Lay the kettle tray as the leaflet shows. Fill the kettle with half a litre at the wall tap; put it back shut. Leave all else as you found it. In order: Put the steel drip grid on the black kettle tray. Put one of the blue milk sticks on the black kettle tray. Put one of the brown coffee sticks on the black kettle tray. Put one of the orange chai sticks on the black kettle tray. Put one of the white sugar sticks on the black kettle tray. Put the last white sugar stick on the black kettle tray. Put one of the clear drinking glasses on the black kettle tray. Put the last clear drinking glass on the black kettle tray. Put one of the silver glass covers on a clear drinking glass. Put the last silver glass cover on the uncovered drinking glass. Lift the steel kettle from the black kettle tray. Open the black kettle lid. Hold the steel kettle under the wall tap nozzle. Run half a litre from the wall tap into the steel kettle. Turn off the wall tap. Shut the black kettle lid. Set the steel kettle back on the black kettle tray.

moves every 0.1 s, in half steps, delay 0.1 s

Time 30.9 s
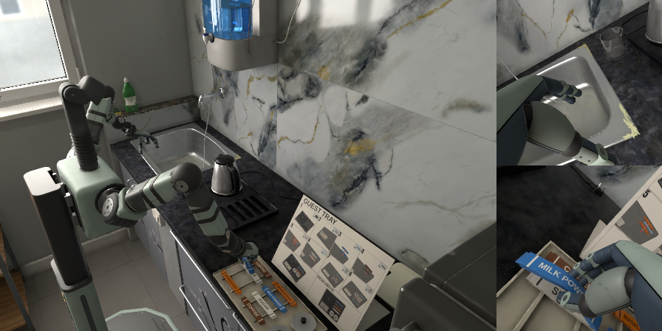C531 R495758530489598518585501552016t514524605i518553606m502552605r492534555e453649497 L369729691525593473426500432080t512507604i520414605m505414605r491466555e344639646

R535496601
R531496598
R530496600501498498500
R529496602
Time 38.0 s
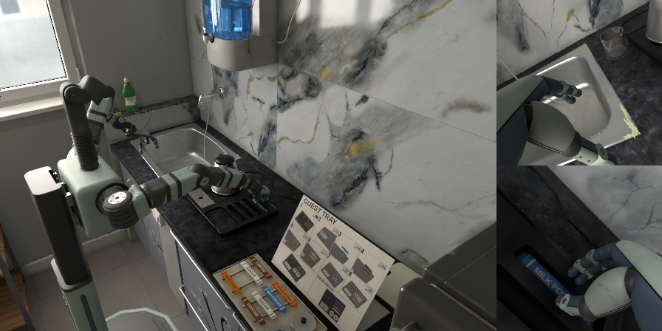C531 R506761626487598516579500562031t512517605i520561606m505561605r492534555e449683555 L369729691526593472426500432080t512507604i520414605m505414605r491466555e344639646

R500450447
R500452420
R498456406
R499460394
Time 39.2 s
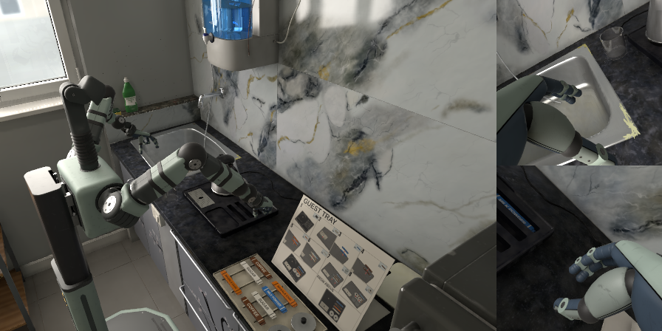C531 R507744567488598516580500560032t513517605i520562606m505562605r492534555e452647516 L369729691526593472426500432080t512507604i520414605m505414605r491466555e344639646

R505506389499502502500
R507510390
R509514392500504500500
R513520390
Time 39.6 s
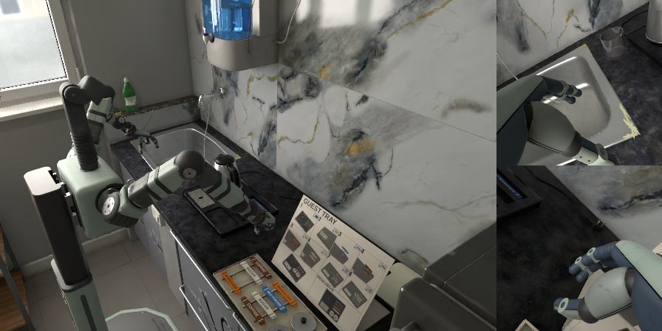C531 R508745543488598516581500559032t513517605i520562606m505562605r492534555e452647501 L369729691526593473426500432080t512507604i520414605m505414605r491466555e344639646

R516522392500504500500
R518522396
R522524397500504500500
R528526396500504500500
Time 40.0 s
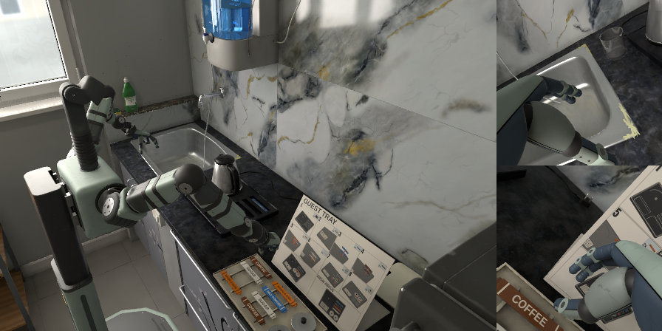C531 R513750520488598517582500557032t513517605i520562606m505562605r492534555e453654489 L369729691526593473426500432080t512507604i520414605m505414605r491466555e344639646

R531526398500504500500
R533522402500504500500
R532518404500504500500
R523510422500504500500
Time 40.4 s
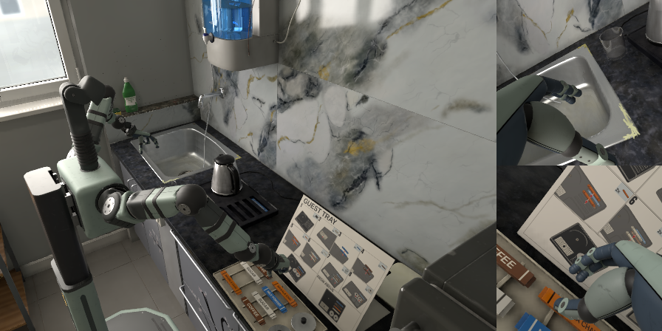C531 R520756498488598518584500554032t513517605i520562606m505562605r492534555e454666477 L369729691525593473426500432080t512507604i520414605m505414605r491466555e344639646

R514504445
R504498471
hold
hold
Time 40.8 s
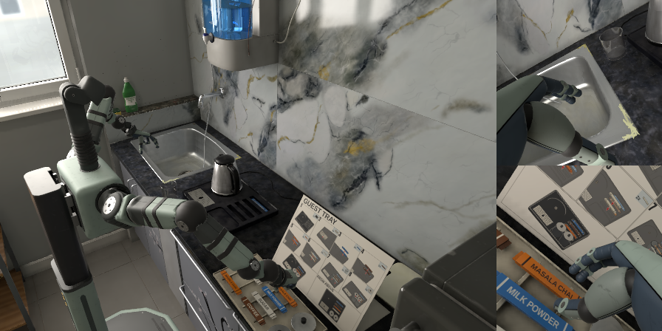C531 R523757487488598518585500553032t513517605i520562606m505562605r492534555e454670474 L369729691525593473426500432080t512507604i520414605m505414605r491466555e344639646

R499498502
hold
R496500499
R486512499
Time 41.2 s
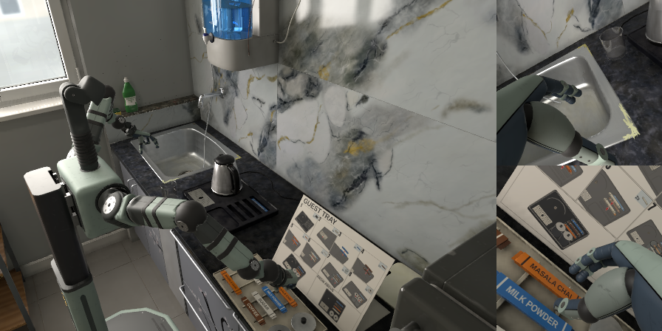C531 R523757487488598518585500553032t513517605i520562606m505562605r492534555e454670474 L369729691525593473426500432080t512507604i520414605m505414605r491466555e344639646

R476526499
R468542499498502499500
R470548497
R480544497
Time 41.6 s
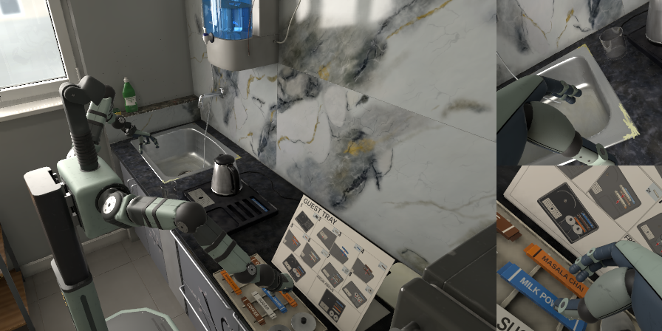C531 R519764487489598517585500553032t513517605i520562606m505562605r492534555e454672473 L369729691525593473426500432080t512507604i520414605m505414605r491466555e344639646

R490534497
R497516498
R497504500
hold
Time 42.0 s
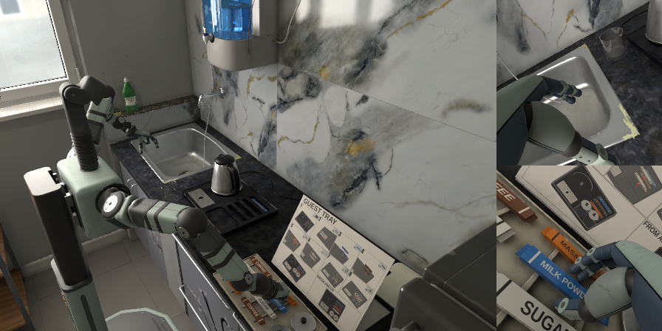C531 R517771487489598517585500552032t513517605i520562606m505561605r492534555e455676473 L369729691525593473426500432080t512507604i520414605m505414605r491466555e344639646

hold
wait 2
R498498503
Rm500501501
hold
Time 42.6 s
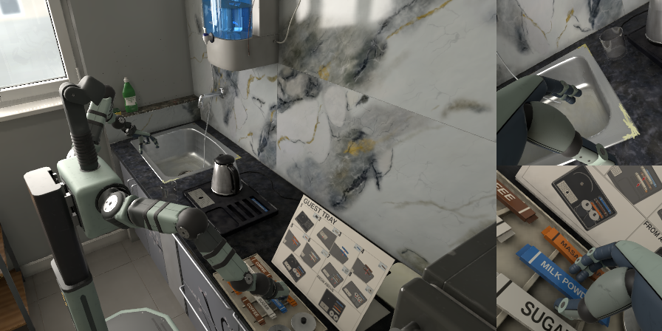C531 R517770487489598517585500552032t513516605i520562606m505561605r492534555e455675473 L369729691525593473426500432080t512507604i520414605m505414605r491466555e344639646

hold
R497498500
hold
R497498500
Rm500501500
hold
Rm500501500
Rt501508500i498495500m498494500
Rt501509500i498491500m498491500
Rm497488499
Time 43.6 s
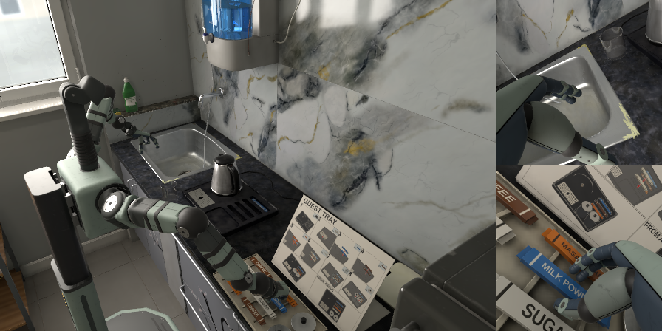C531 R517770488489598517585500553027t513520605i519560606m504559606r492534555e455675473 L369729691525593473426500432080t512507604i520414605m505414605r491466555e344639646

Rm499487498
Rm499493498
Rm501502500
Rm501507501
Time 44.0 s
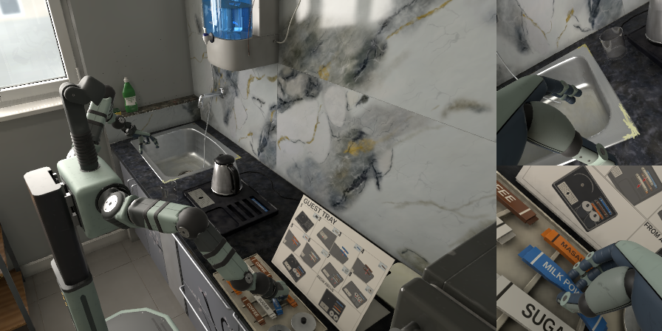C531 R517770488489598517585500552014t514524605i518553606m502548604r492534555e455675473 L369729691525593473426500432080t512507604i520414605m505414605r491466555e344639646

Rm501507501
hold
hold
hold
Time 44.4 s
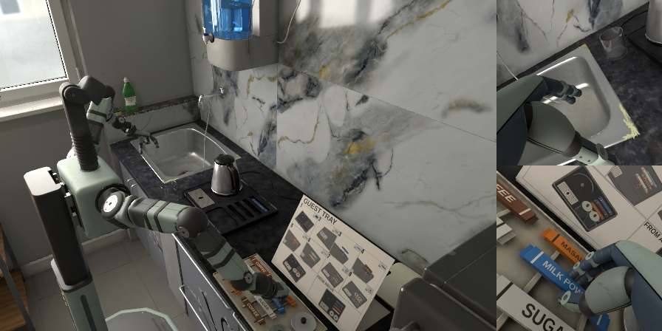C531 R517770487489598517585500552017t514525605i518553606m503555605r492534555e455675473 L369729691525593473426500432080t512507604i520414605m505414605r491466555e344639646

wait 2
R497472500
R497446500
R497440508
R492444517
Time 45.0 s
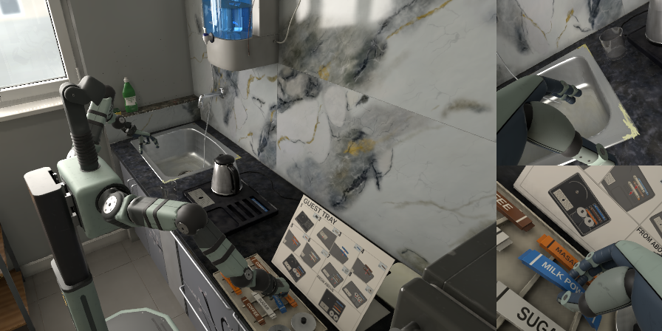C531 R517762488489598517585500552017t514525605i518553606m503555605r492534555e453668474 L369729691525593473426500432080t512507604i520414605m505414605r491466555e344639646

R488452543e493452520
R485462571e494450531
R482472591e501454546
R481476603e504458555
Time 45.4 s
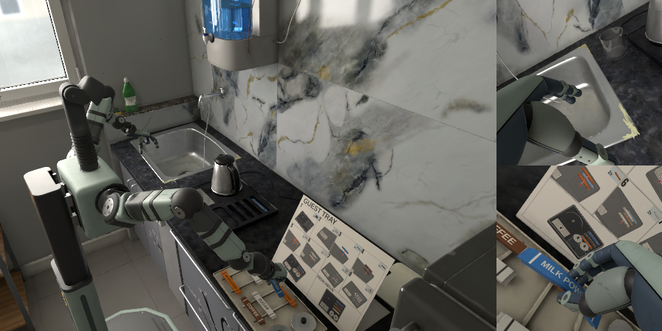C531 R514754502489598517585500552017t514525605i518553606m503555605r492534555e452657481 L369729691525593473426500432080t512507604i520414605m505414605r491466555e344639646

R482480604e504466558
R482482604e504474558
R485484604503500500500e504480558
R487484605e503482560
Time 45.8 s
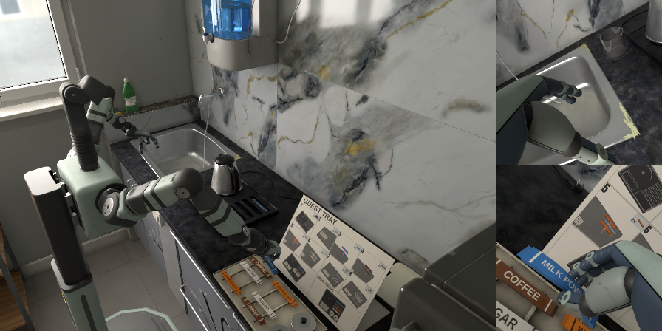C531 R511750522489598517585500552017t514525605i518553606m503555605r492534555e452650493 L369729691525593473426500432080t512507604i520414605m505414605r491466555e344639646

R489486604
R491488606500498500500
R493488607
R494488605
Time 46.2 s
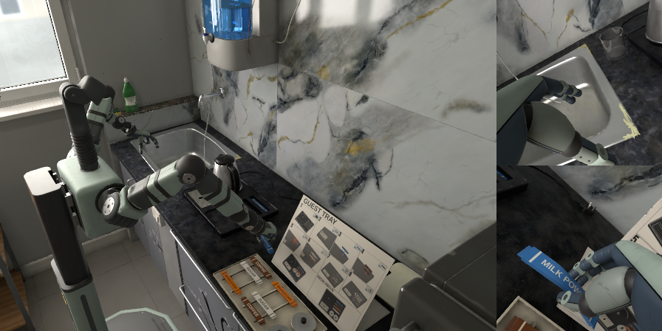C531 R509748548489598518585500553017t514525605i518553606m503555605r492534555e453648507 L369729691525593473426500432080t512507604i520414605m505414605r491466555e344639646

R495488604
R495490604
R497492605501500498500
R498492606
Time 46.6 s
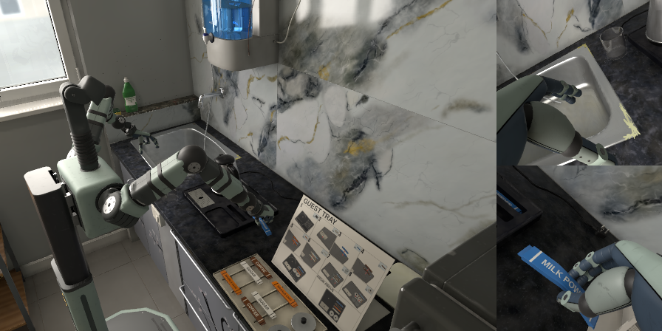C531 R508746572489598518585500553017t514525605i518553606m503555605r492534555e452648522 L369729691526593473426500432080t512507604i520414605m505414605r491466555e344639646

R499494604
R499498604
R498502606
R499506604
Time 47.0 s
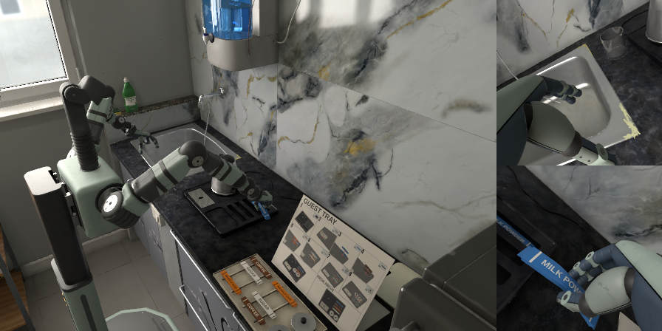C531 R507746596489598517585500553017t514525605i518553606m503555605r492534555e450654537 L369729691526593473426500432080t512507604i520414605m505414605r491466555e344639646

R499512602
R499518602501498498500
R497530595
R495540584
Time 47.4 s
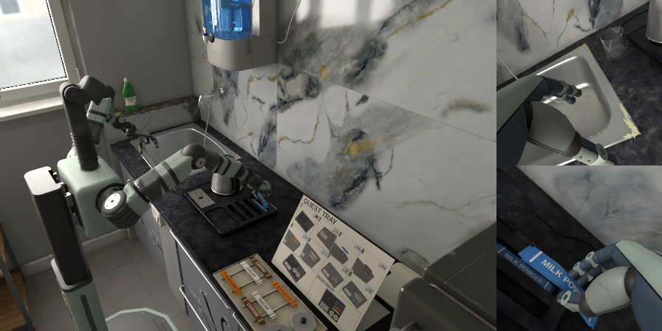C531 R507751618489598517584500554017t514525605i518553606m503555605r492534555e448668551 L369729691526593473426500432080t512507604i520414605m505414605r491466555e344639646

R495542556
R497540528
R498524506
hold
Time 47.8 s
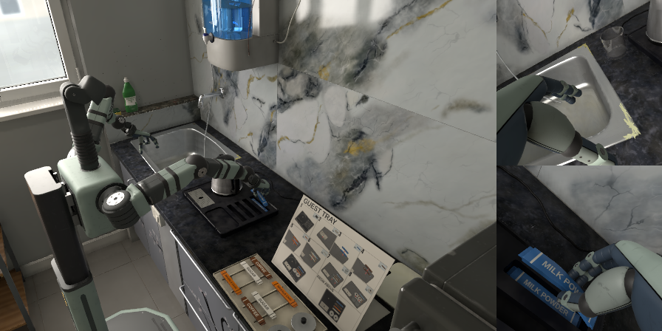C531 R506759627489598517584500554017t514525605i518553606m503555605r492534555e447680557 L369729691526593472426500432080t512507604i520414605m505414605r491466555e344639646

hold
hold
R500498497
hold
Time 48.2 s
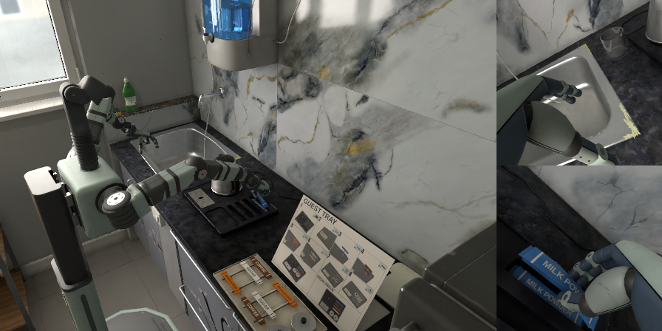C531 R506759627489598518584499554017t514525605i518553606m503555605r492534555e447680557 L369729691526593473426500432080t512507604i520414605m505414605r491466555e344639646

hold
hold
hold
hold
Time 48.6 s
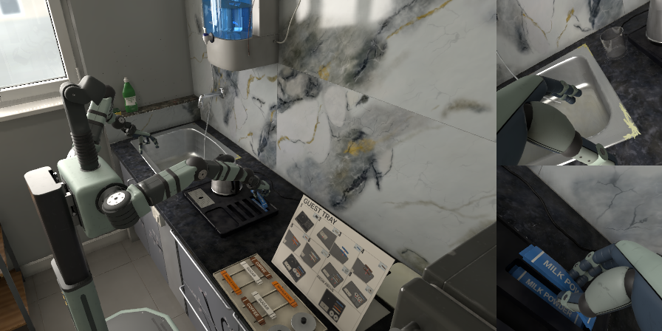C531 R506759627489598518584499554017t514525605i518553606m503555605r492534555e447680557 L369729691526593472426500432080t512507604i520414605m505414605r491466555e344639646

hold
hold
hold
hold
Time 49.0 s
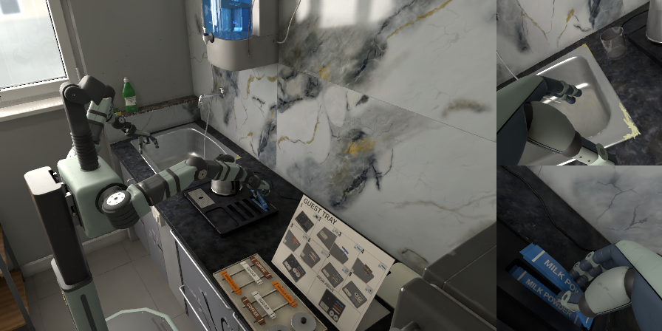C531 R506759627489598518584499554017t514525605i518553606m503555605r492534555e447680557 L369729691526593472426500432080t512507604i520414605m505414605r491466555e344639646

hold
R501504498502492501500
R504512501502484501500
R506520499499484502500
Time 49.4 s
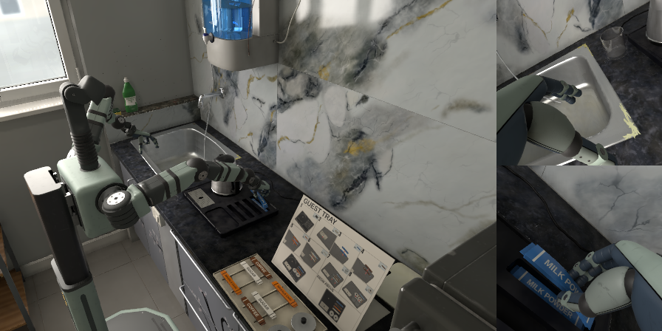C531 R507761628487598517580500560017t514525605i518553606m503555605r492534555e448683556 L369729691526593472426500432080t512507604i520414605m505414605r491466555e344639646

R504524498499488502500
R500526497500494500500
R495522496
R492512494
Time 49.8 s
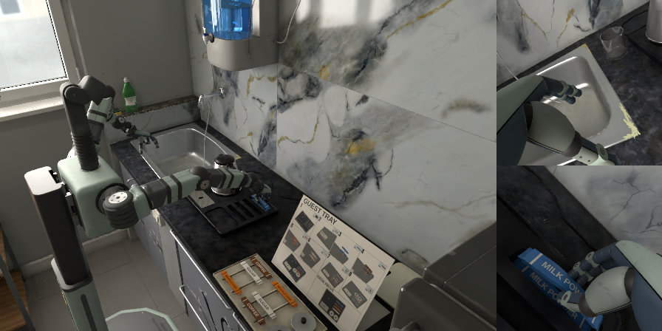C531 R508766628486598516578501563017t514525605i518553606m503555605r492534555e449691556 L369729691526593472426500432080t512507604i520414605m505414605r491466555e344639646

R490502490
R490498487
R491498488m500501501
R495498494m500501501
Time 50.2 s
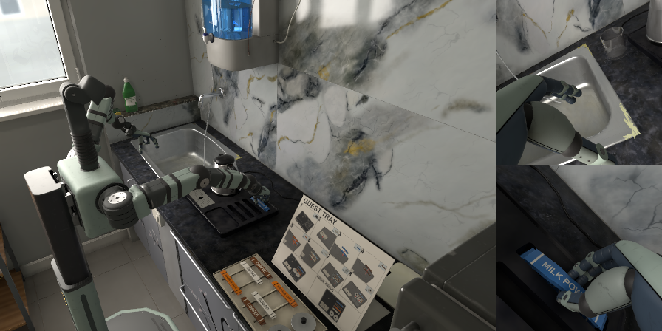C531 R506766626487598516578500563017t514525605i518553606m503556606r492534555e449687555 L369729691526593472426500432080t512507604i520414605m505414605r491466555e344639646

R500498497m500501500
R503500500
R503500500
R500498500m501501500
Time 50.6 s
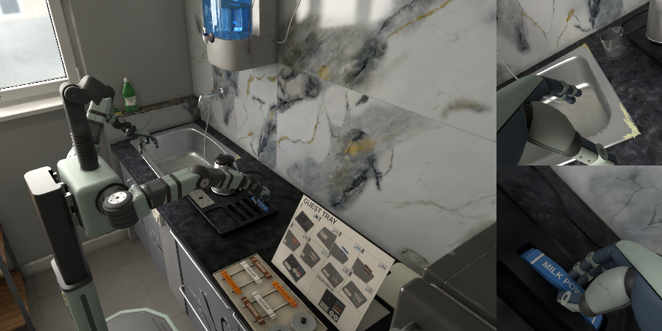C531 R506767627487598516578500563017t514525605i518553606m503555605r492534555e449689555 L369729691526593472426500432080t512507604i520414605m505414605r491466555e344639646

hold
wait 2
Rm499500500
R499498494
R499498492
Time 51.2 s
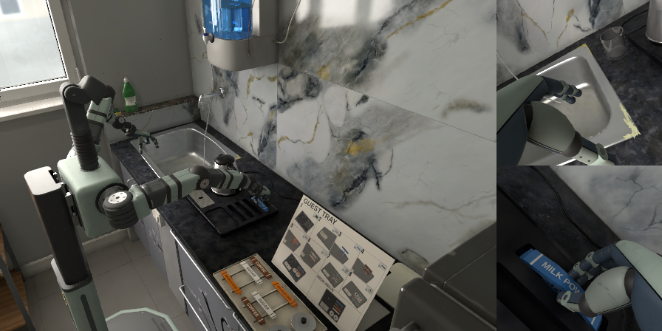C531 R507766627487598516578500563017t514525605i518553606m503556605r492534555e449689556 L369729691526593472426500432080t512507604i520414605m505414605r491466555e344639646

Rm500499501
hold
Rm500498501
Rm500499500
Rm500499499
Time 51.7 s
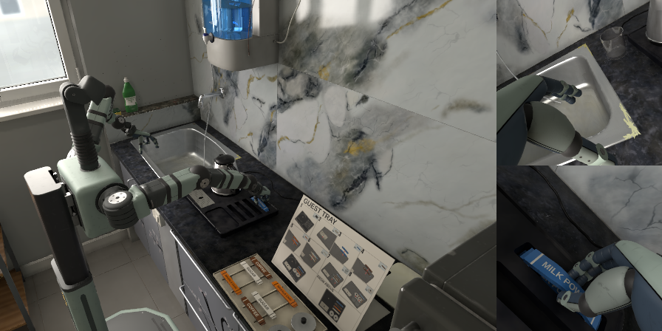C531 R507766627487598516578500563016t514525605i518553606m503555606r492534555e449688555 L369729691526593472426500432080t512507604i520414605m505414605r491466555e344639646

Rt499500500i501500500m501499499
Rt499497500i502504500m502503500
Rt499493500i502507500m502507500
R498484496t500493500i501507500m502510500
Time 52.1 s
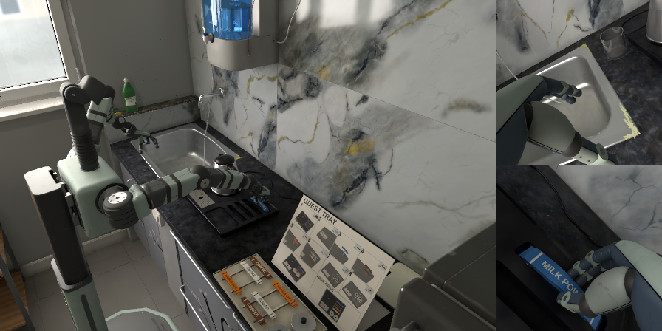C531 R506766626486598516578500563025t513521605i520558606m505558605r492534555e449688555 L369729691526593472426500432080t512507604i520414605m505414605r491466555e344639646

R498468496m502509500
R501464496m500503500
R502470491m499499500
R510478477
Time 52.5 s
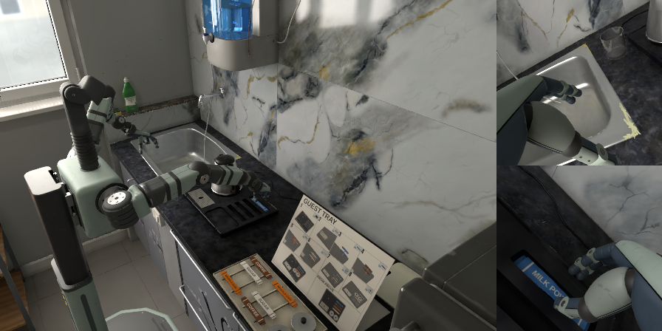C531 R507760626487598516578500563032t513517605i520561606m506563605r492534555e449683555 L369729691526593472426500432080t512507604i520414605m505414605r491466555e344639646

R520482460
R522486454m500499500
R520484457
R512488471
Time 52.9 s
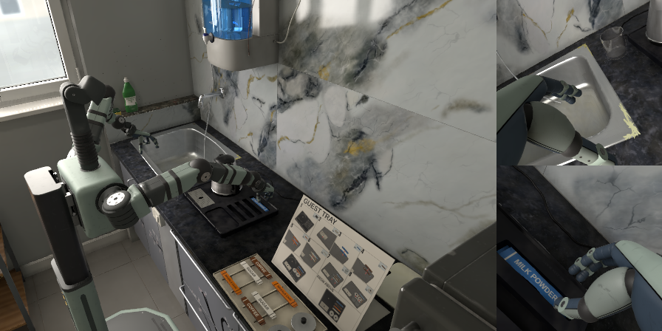C531 R511757618487598516578500563031t513517605i520561606m505562605r492534555e452678550 L369729691526593473426500432080t512507604i520414605m505414605r491466555e344639646

hold
hold
hold
hold
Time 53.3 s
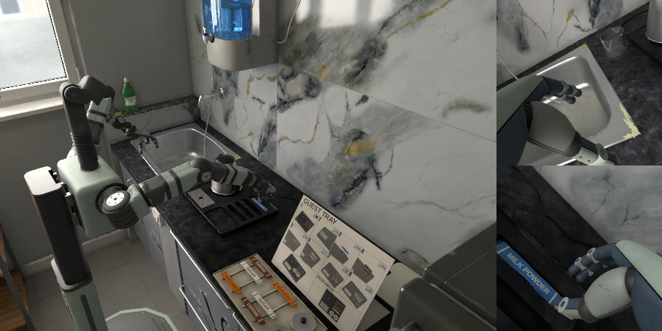C531 R512757617487598516578500563031t513517605i520561606m505562605r492534555e453677549 L369729691526593472426500432080t512507604i520414605m505414605r491466555e344639646

R500494470
R502486441498502499500
R502476417497502498500
R499472402497502498500
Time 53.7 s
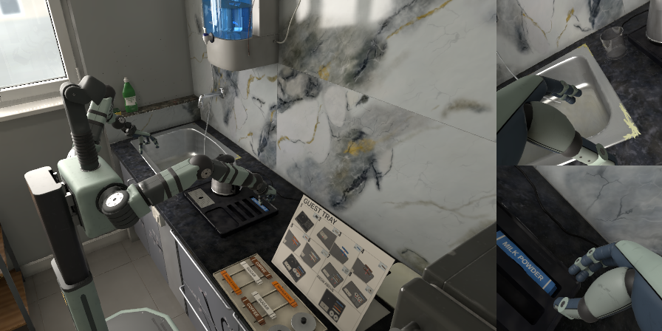C531 R513754606488598515578500562031t513517605i520561606m505562605r492534555e453669544 L369729691526593472426500432080t512507604i520414605m505414605r491466555e344639646

R493470395497502498500
R490472393495504496500
R487476393494504498500
R485480394494504498500
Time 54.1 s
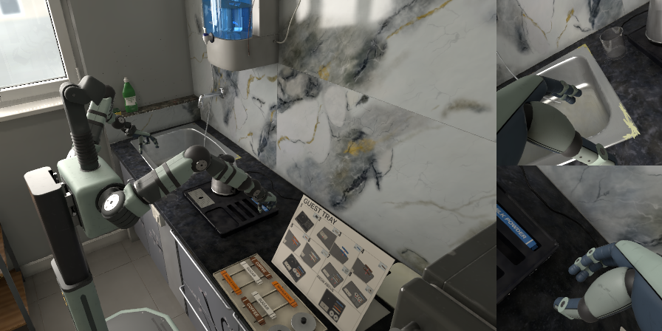C531 R511748580491599512580500560031t513517605i520561606m505562605r492534555e453654532 L369729691526593472426500432080t512507604i520414605m505414605r491466555e344639646

R483486392495504496500
R482490394495502496500
R483496392494504498500
R483504392492504497500
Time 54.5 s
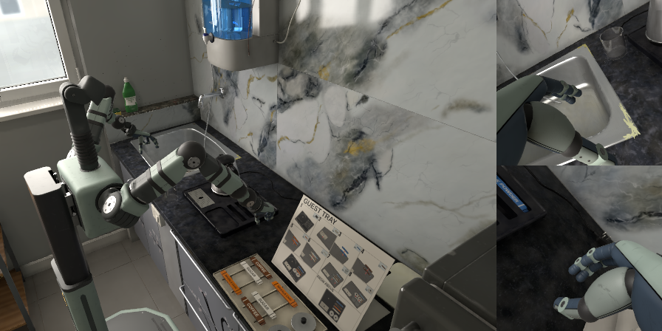C531 R507746557494599508582500557031t513517605i520561606m505562605r492534555e450646519 L369729691526593473426500432080t512507604i520414605m505414605r491466555e344639646

R489516394492504497500
R498526396492504497500
R512536404492506494500
R522542414492506494500
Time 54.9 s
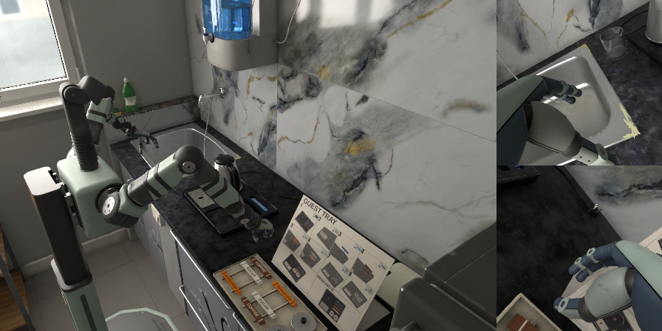C531 R508752538498600504584500555031t513517605i520561606m505562605r492534555e452646510 L369729691526593473426500432080t512507604i520414605m505414605r491466555e344639646

R523536430
R517524448497502498500
R507510470
hold
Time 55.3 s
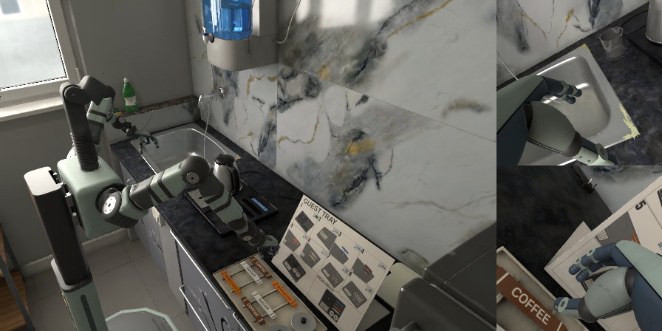C531 R512757526500600501585500553031t513517605i520561606m505562605r492534555e455651505 L369729691525593473426500432080t512507604i520414605m505414605r491466555e344639646

R497498500
hold
hold
hold
R499500502
